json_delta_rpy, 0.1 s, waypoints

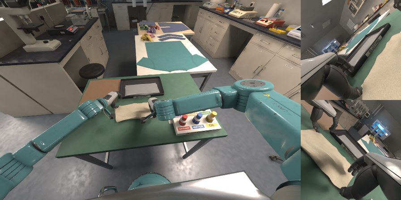R 471 -69 849, 9 -1 -100, 99 9 9, 46, tips 15 17 124, 21 77 126, 4 78 125. L 588 139 826, 35 -14 -93, -85 37 -37, 46, tips 15 -16 124, 21 -77 125, 4 -77 125. Base. Head -8 50. Camera 153 -11 1335, 64 -9 -77, -14 -99 0

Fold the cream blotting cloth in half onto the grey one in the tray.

{"right": {"position": {"x": -2.2, "y": 0.3, "z": -1.0}, "grip": 0.75, "thumb": {"thumb_x": 0.0, "thumb_y": -14.8, "thumb_z": 0.0}, "index": {"index_x": 0.0, "index_y": 15.0, "index_z": 0.0}, "middle": {"middle_x": 0.0, "middle_y": 14.0, "middle_z": 0.0}}, "left": {"position": {"x": 0.3, "y": 1.1, "z": 6.1}, "rotation": {"roll": 0.0, "pitch": -0.2, "yaw": 0.0}, "thumb": {"thumb_x": -0.1, "thumb_y": -0.5, "thumb_z": 0.3}, "index": {"index_x": 0.0, "index_y": -0.2, "index_z": 0.0}, "middle": {"middle_x": 0.0, "middle_y": -0.2, "middle_z": 0.1}}, "base": {"forward": 0.1, "left": 0.5, "turn_left": 0.0}, "head": {"pan": -0.1, "tilt": 0.0}}
